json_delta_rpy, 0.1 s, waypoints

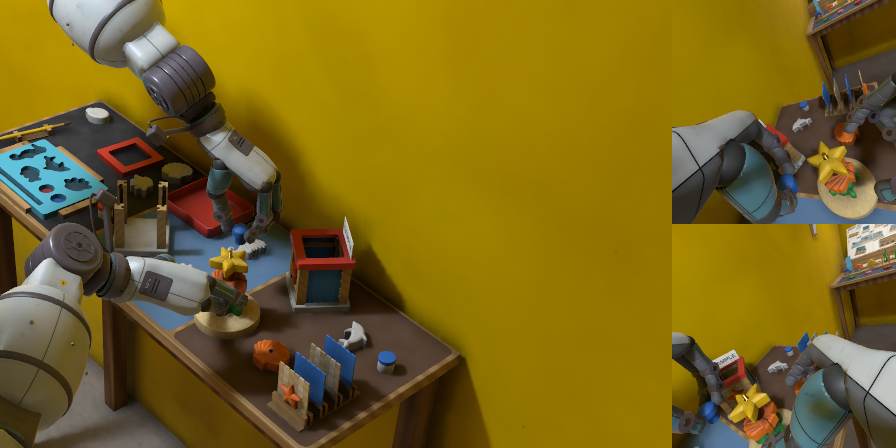R 590 38 102, 60 53 -60, 66 -75 0, 52, tips 22 8 153, 22 107 155, 9 54 92. L 667 137 133, 0 1 -100, -83 56 0, 17, tips 21 -36 153, 34 -75 154, 9 -72 154. Base. Camera 205 -1217 1166, 34 74 -58, 93 -35 10

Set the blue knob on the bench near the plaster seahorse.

{"right": {"position": {"x": -8.0, "y": 8.9, "z": 23.1}, "rotation": {"roll": -0.3, "pitch": -0.4, "yaw": -9.5}, "grip": 0.43, "thumb": {"thumb_x": -0.2, "thumb_y": 0.0, "thumb_z": 0.0}, "index": {"index_x": -0.1, "index_y": -0.1, "index_z": 0.0}, "middle": {"middle_x": 0.0, "middle_y": 0.0, "middle_z": 1.2}}, "left": {"position": {"x": 13.2, "y": 16.7, "z": -41.0}, "rotation": {"roll": -0.4, "pitch": 0.3, "yaw": -8.0}, "grip": 0.02, "thumb": {"thumb_x": 0.9, "thumb_y": -11.6, "thumb_z": -2.7}, "index": {"index_x": -1.8, "index_y": 6.2, "index_z": -2.0}, "middle": {"middle_x": 0.4, "middle_y": 3.4, "middle_z": -1.6}}, "base": {"forward": -0.4, "left": 0.0, "turn_left": 0.0}}
